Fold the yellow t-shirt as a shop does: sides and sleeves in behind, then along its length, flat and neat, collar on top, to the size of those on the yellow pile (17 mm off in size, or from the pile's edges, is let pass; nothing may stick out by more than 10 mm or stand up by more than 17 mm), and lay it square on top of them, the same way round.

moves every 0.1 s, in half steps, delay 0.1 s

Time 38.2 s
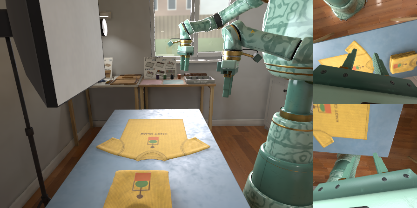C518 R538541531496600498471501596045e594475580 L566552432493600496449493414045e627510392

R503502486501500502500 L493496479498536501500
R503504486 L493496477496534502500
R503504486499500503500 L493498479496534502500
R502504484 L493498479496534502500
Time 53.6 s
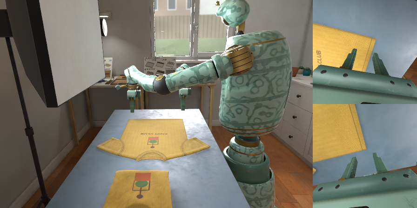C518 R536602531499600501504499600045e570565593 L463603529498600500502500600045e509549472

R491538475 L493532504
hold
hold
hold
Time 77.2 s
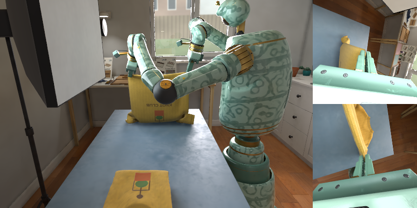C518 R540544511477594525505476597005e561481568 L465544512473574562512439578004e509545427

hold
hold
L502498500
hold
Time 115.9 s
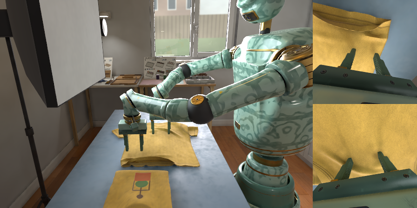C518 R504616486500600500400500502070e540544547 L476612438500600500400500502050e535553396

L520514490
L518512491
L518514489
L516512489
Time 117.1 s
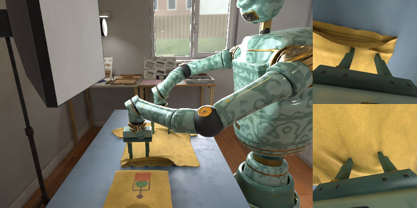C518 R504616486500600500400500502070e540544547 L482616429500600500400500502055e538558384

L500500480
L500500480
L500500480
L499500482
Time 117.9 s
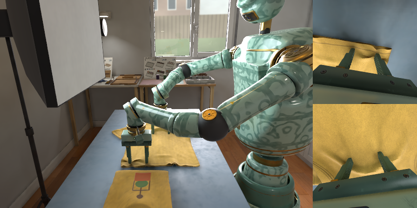C518 R504616486500600500400500502070e540544547 L481616421500600500400500502055e540558378

L499500482
L499500482
L499500482
L500500480
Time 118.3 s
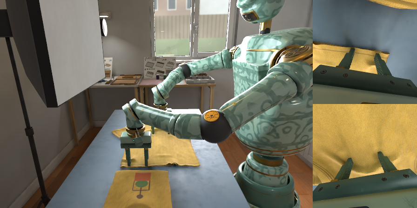C518 R504616486500600500400500502070e540544547 L481616417500600500400500502055e540558376

L501500482
L499500482
L499500482
L499500482
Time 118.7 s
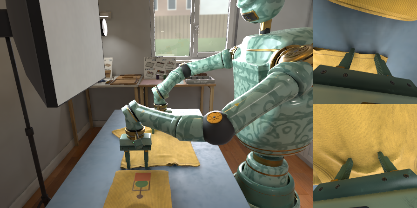C518 R504616486500600500400500502070e540544547 L481616413500600500400500502055e541558373

L499500482
L499498482
L499484484
L500474490
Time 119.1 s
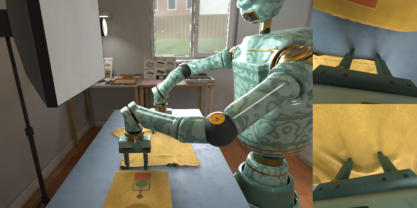C518 R504616486500600500400500502070e540544547 L481616409500600500400500502055e542557370

L499480496
L500492498
hold
hold
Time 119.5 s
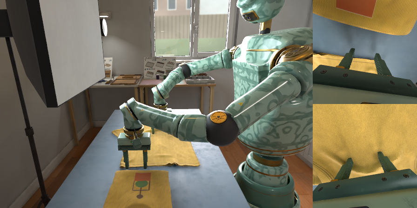C518 R504616486500600500400500502070e540544547 L481612408500600500400500502055e542556369

hold
hold
R504486503500500500490 L516484499502500500475
R506464503500500500490 L531468496
R507448503500500500490 L540462493
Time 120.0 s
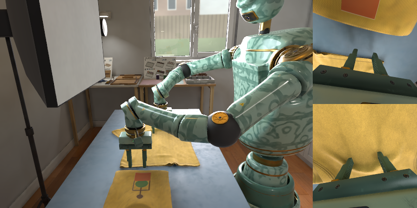C518 R504614487500600500400500502060e540544547 L483610408500600500400500502030e542556368

R511446508500500500470 L544462494
R526456525 L552466494
R545464543 L558470493
R553468551 L563472492
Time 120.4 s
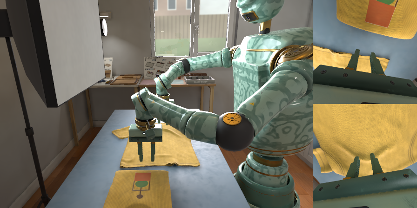C518 R510603492500600500400500502030e542536556 L494602406500600501400500502030e547553356

R555468551 L565470492
R555468551 L565472490
R555468553 L565472490
R555468553 L565472492
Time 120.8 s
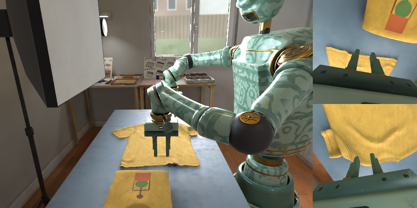C518 R520597501500600500400500502030e548532565 L506597404500600501400500502030e551550349

R555468551 L565470492
R555470551 L563472492
R555470551 L563472492
R555468553 L565472492
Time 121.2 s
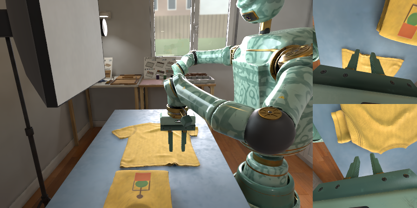C518 R531590512500600500400500502030e559528577 L519591402500600501400500502030e556545341

R552470549 L561474491e525486474
R533482531 L540484493e515492487
R512494510
hold
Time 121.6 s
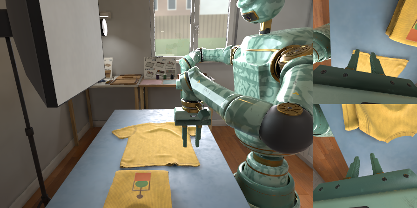C518 R540585520500600500400500502030e571525586 L529587401500600501400500502030e561542336

hold
R476514496500500500540 L502498500
R453528489500500500540
R444534485500500500540
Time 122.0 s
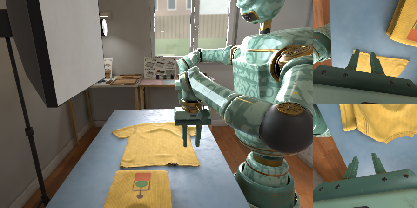C518 R535588519500600500400500502068e567526584 L529587401500600501400500502030e561541336

R444534485500500500540
R443534487500500502540
R443534487
R444536485
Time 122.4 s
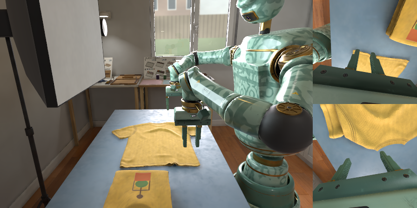C518 R524595517500600500400500502096e561529579 L529587401500600501400500502030e561541336

R442534485
R444534485
R443534487
R443536487
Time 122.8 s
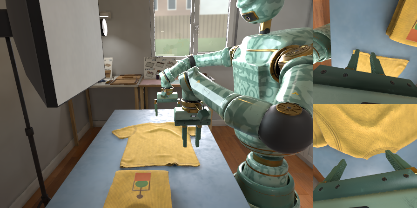C518 R510603513500600500400500502110e553535571 L529587401500600501400500502030e561541336

R447534488
R467530490
R487524493
R498524500
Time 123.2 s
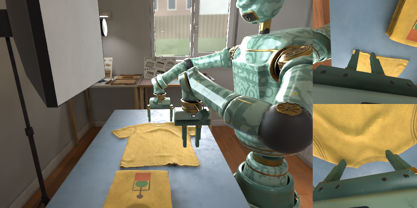C518 R503610511500600500400500503110e549539565 L529587401500600501400500502030e561542336

R500524500
R498524498500500500500
R498522498
R500514498
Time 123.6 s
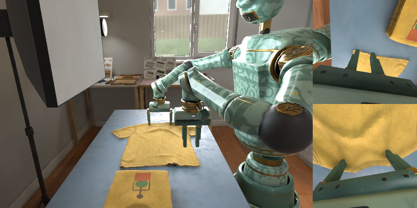C518 R502615511500600500400500502110e549542564 L529587401500600501400500502030e561542336

R502504500
hold
hold
R502502509
R501502516
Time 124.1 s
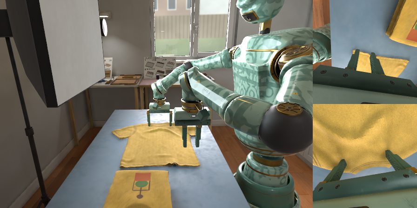C518 R502615511500600500400500502110e549543564 L529587401500600501400500502030e561542336

R502502521
R502502521
R502502521
R502502521
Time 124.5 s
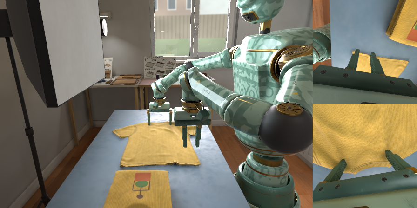C518 R502615515500600500400500502110e551542566 L529587401500600501400500502030e561542336

R502502523
R502502523
R502502521
R502502521
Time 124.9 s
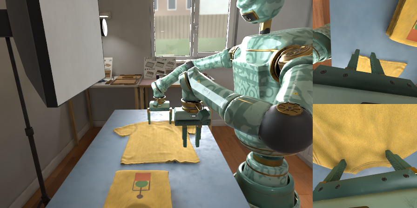C518 R502615519500600500400500502110e552542568 L529587401500600501400500502030e561542336

R502502521
R502502521
R502502523
R502502523
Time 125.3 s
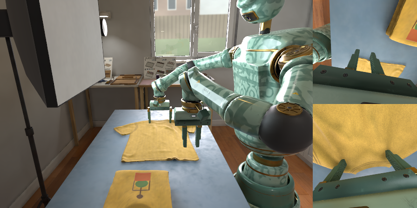C518 R503615523500600500400500502110e555542570 L529587401500600501400500502030e561542336

R502502521
R503500519
R501492515
R505478505
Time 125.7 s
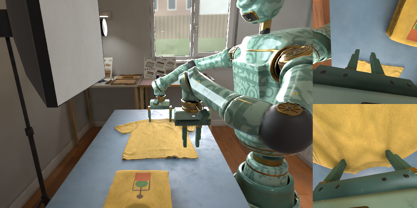C518 R503615527500600500400500502110e556541572 L529587401500600501400500502030e561542336

R519454496
R534440490
R528458493
hold
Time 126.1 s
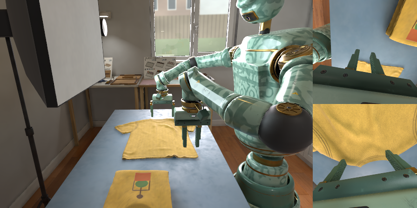C518 R508606526499600500400499502110e559536576 L529587401500600501400500502030e561541336

hold
hold
R527498487500504500460 L506512522
R554500476500510500460 L511526541
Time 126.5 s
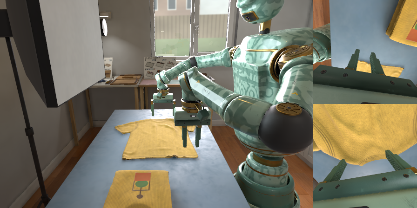C518 R510605525500600500400500503098e559536576 L529588402500600501400500502030e560542337

R564504472500512500460 L513534549
R564504472500512500460 L511534549498500502500
R562502471500512500500 L511534549
R562502471500512500500 L513534549
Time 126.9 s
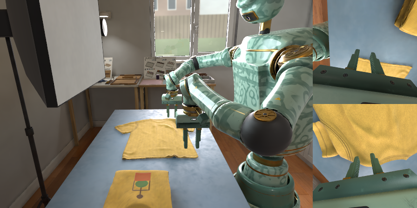C518 R523606519499600500401499512030e562537578 L532595413500600500400500502030e554548345

R564504472498512498500 L513534549
R564504472498512498500 L511532549
R564502472500510500500 L511532547e486536542
R564502472500510500500 L513534547
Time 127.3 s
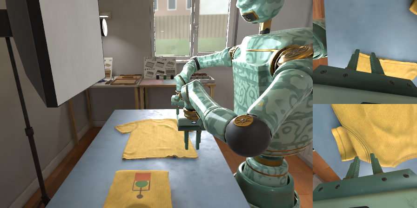C518 R537607513500600500402500521030e563538579 L534603423500600500400500502030e550555353

R562502471500512498500 L513534547
R558502472500512498500 L512530545
R538502483 L507518530
hold
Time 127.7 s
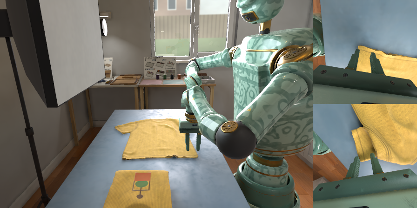C518 R548608507500600500404500528030e561540577 L537609432500600500400500502030e548560361

R502500498
hold
R500500500 L502500500
R498506502 L504508501
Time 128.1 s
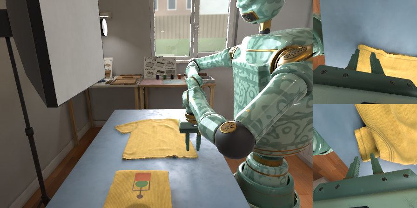C518 R548608507500600500404500528030e561540577 L537609432500600500400500502030e548560361

R496514501 L506516501498502500500
R496518501 L506518499
R497518504498500500500 L504518499
R498516502 L504516499
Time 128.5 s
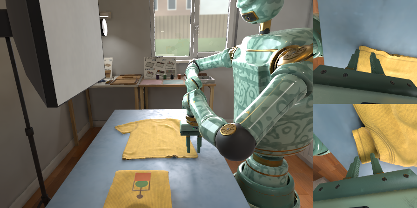C518 R547611508501600500404501528030e562542577 L538613432500600499400500503030e550563361

R500514500 L502512500
R500512500 L500512500
R500512500 L500512500
R502514500 L502510500
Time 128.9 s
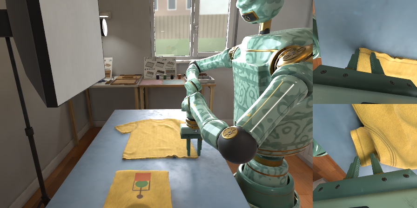C518 R547614508500600500404501528030e562543577 L538615432500600499400500503030e550564362

R502512500 L502510500
R500506500
hold
L500504500
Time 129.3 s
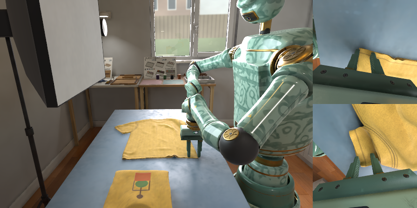C518 R547616508500600500404500528030e562544577 L538616432500600499400500503030e551565362

hold
R500504500500500500492 L500504500500500500492
hold
hold
hold
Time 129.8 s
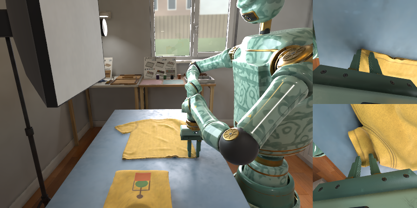C518 R547616508500600500404500528022e562544577 L538616432499600499400499503023e551565362

R502504500500500498495 L502504500500500498495
hold
hold
R502504500498500500494 L502504498500500500494
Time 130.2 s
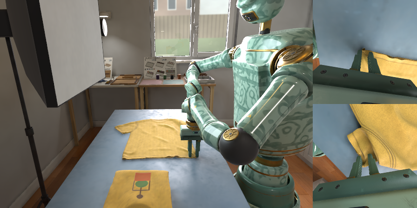C518 R547616508500600500404500528018e562544576 L538616432499600500400499503018e551565362

hold
hold
hold
R502504500500502498494 L502504500500500498494
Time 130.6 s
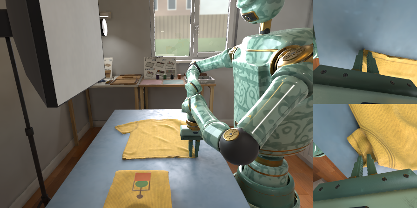C518 R547616508500600499404500528012e563544577 L538616432499600500400499503012e551565361

R502504500500502498494 L502504500500500498494
hold
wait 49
R506498501500500498500 L504498499
R512490500501502496500 L506492499
